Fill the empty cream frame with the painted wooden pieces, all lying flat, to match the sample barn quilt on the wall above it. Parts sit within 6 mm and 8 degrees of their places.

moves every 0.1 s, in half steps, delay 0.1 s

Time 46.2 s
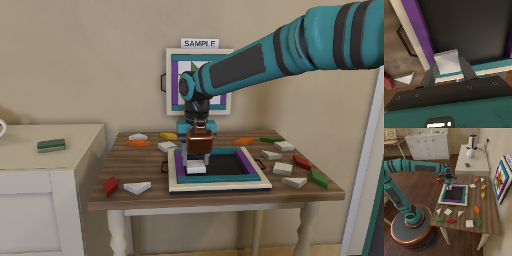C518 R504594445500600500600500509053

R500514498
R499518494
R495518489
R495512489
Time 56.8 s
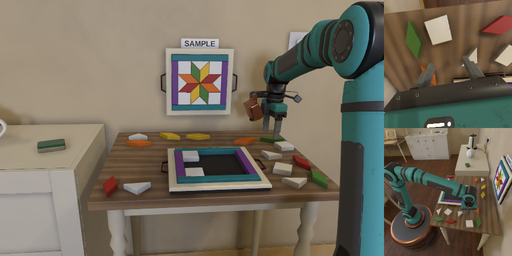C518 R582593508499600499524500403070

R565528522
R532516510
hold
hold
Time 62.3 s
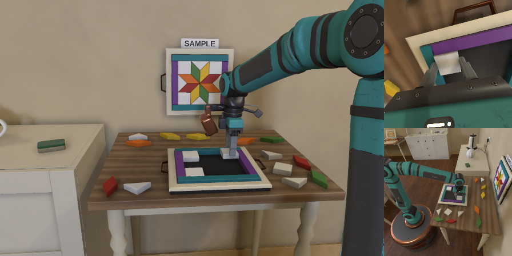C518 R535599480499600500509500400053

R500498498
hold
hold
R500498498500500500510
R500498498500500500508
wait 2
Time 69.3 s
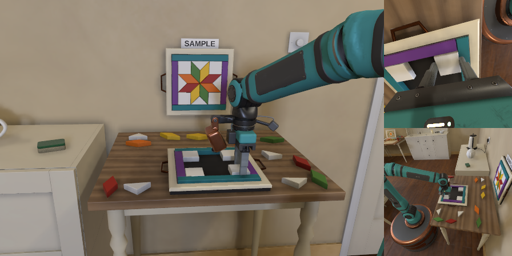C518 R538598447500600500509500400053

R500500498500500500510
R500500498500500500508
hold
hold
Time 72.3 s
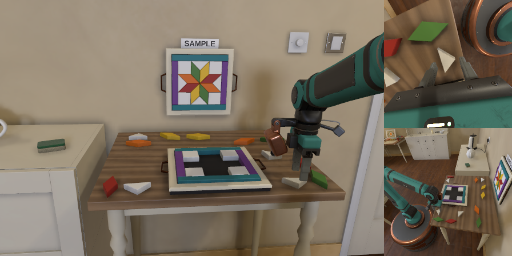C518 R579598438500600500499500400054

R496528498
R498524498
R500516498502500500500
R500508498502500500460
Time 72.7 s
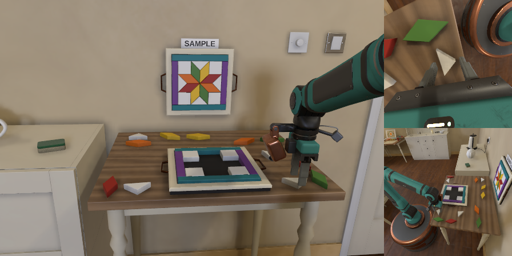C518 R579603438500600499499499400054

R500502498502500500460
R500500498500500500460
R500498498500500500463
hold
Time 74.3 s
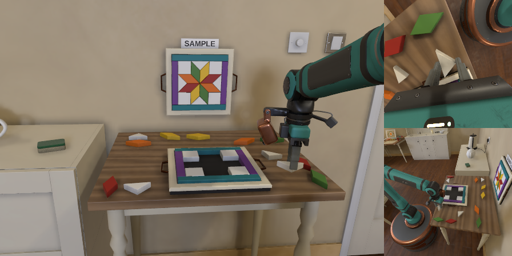C518 R571591442500600500472500404037

R410496550501588502500
R409498550501590502500
R409498551501590502500
R411500552501590501500
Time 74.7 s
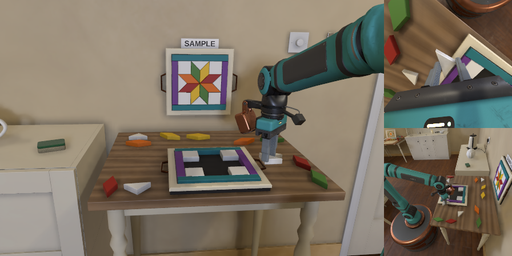C518 R555590451501600500426500433037

R415508550502586501500
R421516544502578501500
R439516533501560503500
R459514522499540502500
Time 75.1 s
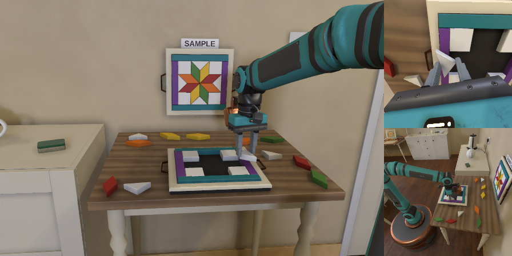C518 R542592459500600500404500473037

R480506511500522502500
hold
hold
hold
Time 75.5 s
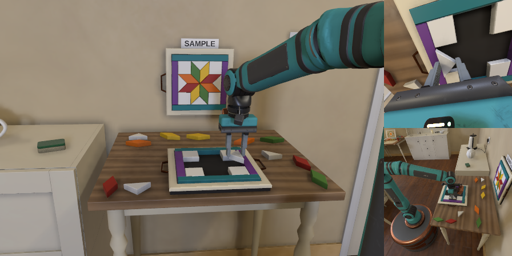C518 R536594463500600499400499491037

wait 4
R502502498
R504506500
R504512500
R502514498
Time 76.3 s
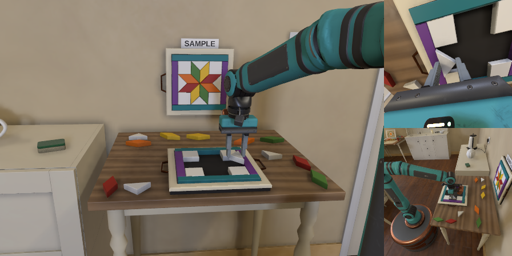C518 R537595463499600499400499491037

R502516498
R504514498
R506510501
hold
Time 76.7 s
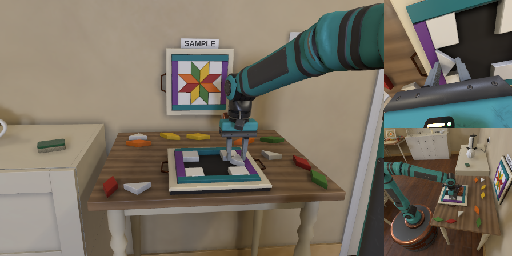C518 R537598463499600500400499491037

R502502498
R500500498
hold
hold
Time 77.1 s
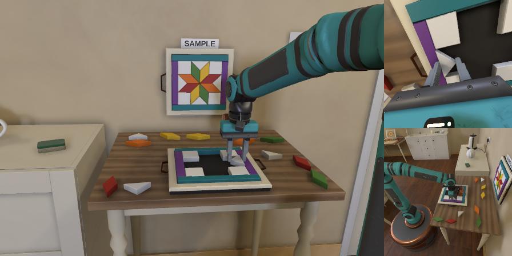C518 R538599463499600500400499491037

R500496498500500498510
R500496498500500498508
R500498498
hold
hold
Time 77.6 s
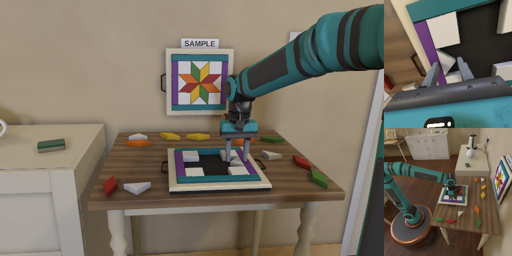C518 R538598463500600500400500491045

hold
R500488498
R502478500502498500509
R511472507502490500500
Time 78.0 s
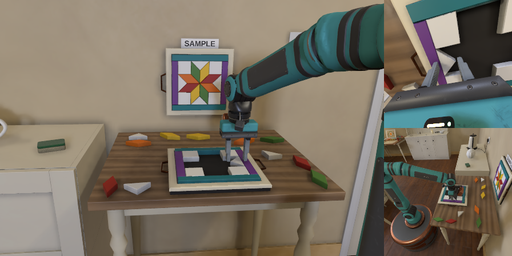C518 R538598463500600500400500491045

R527474516500478500500
R555480536500458500500
R581484554500438500500
R604490569500422500500
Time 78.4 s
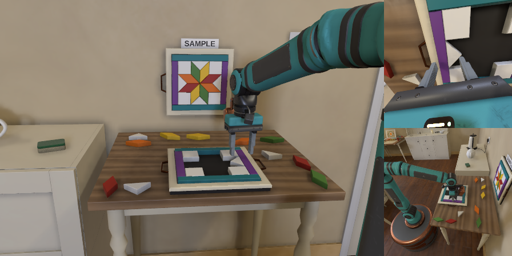C518 R544594467500600500403500474054

R614496577500412500500
R614510576500412500500
R604520571500420500500
R580524554501438498500
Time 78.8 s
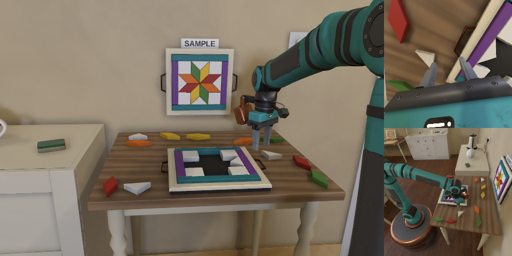C518 R563594481499600500429499429054

R555522537501458499500
R527512517502476499500
hold
R502498499
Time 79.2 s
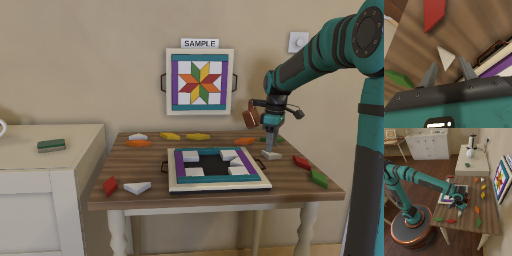C518 R572598487499600500449499414054

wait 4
R498498497
hold
hold
R499496498
hold
hold
R500510496
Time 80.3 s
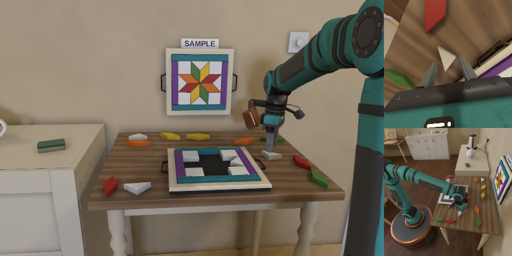C518 R572598487500600500450500414054

R499522494
R499528494
R499524494
R501514497
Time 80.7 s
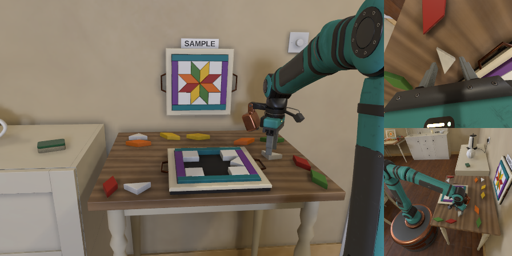C518 R572601487500600500450500414054

R499506498500500500460
R499502498500500500460
R499500498500500500460
hold
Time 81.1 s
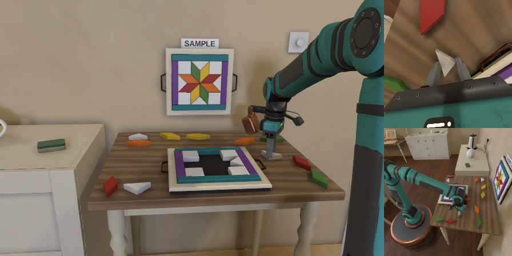C518 R572603487500600500450500414037

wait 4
R499494498
R499472498
R496446498
R485434495500496500500
R467438491500490500500
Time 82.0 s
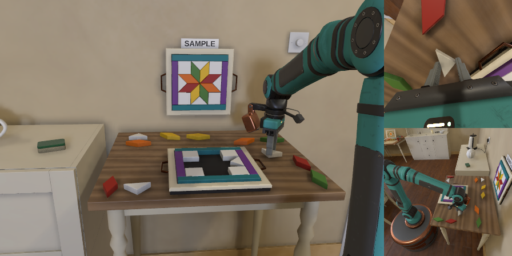C518 R572600487500600500450500414037

R434456490500478500500
R404468487500468500500
R377482484500460500500
R362490480500456500500
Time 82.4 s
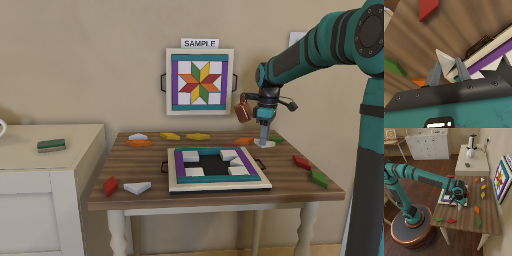C518 R562591485500600500460500408037

R356496478500454500500
R355500480501454502500
R361508480500456502500
R374514483500460502500
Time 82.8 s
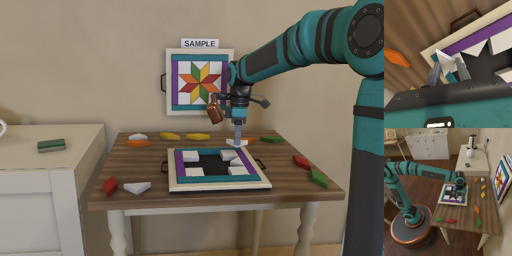C518 R535590482501600500490500401037

R403518487500470502500
R434514491500478502500
R466508495
hold
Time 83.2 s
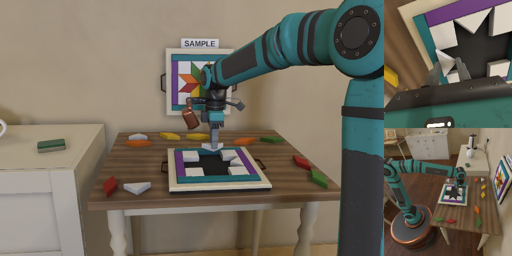C518 R518593480500600500508500400037

R498500498
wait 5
R502498498
hold
hold
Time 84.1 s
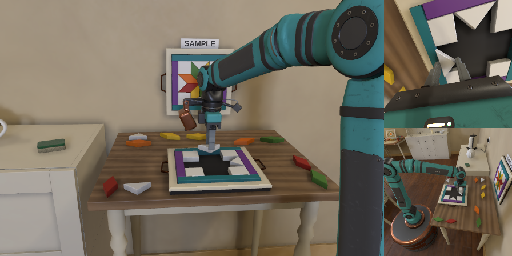C518 R517594480500600500509500400037

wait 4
R500502500
R500506502498500500500
R500510500
R500514500
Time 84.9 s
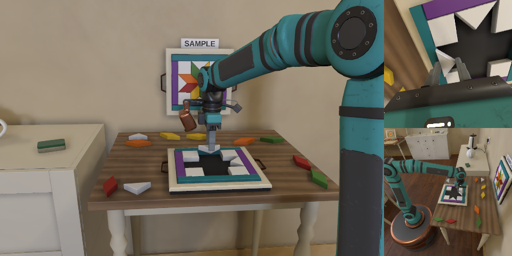C518 R517595480500600499509499400037

R502516502
R499516506
R500512504
R500506502
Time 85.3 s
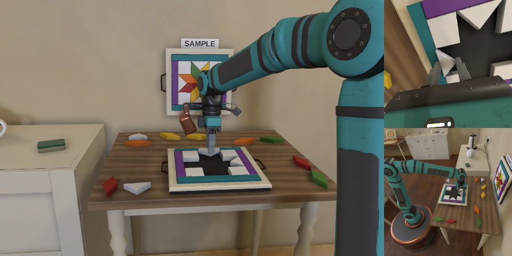C518 R517598481500600499509499400037

hold
hold
hold
R500498500502500500510
R500498500502500500508
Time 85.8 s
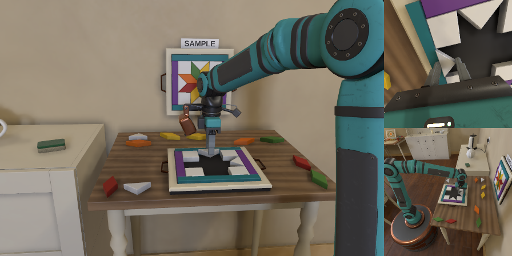C518 R517599481500600499509499400038

hold
hold
hold
hold
R502486498
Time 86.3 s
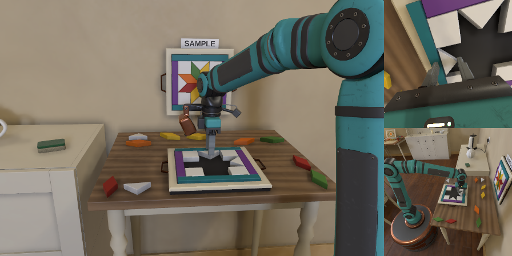C518 R517599481500600500509500400045

R500476500500500500509
R489466507
R472466520
R442472543
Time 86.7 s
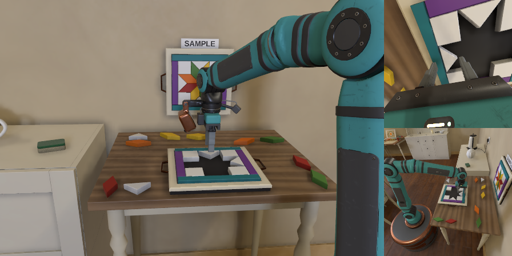C518 R516594482500600500509500400054

R414480565
R390490580
R380494590
R375496593
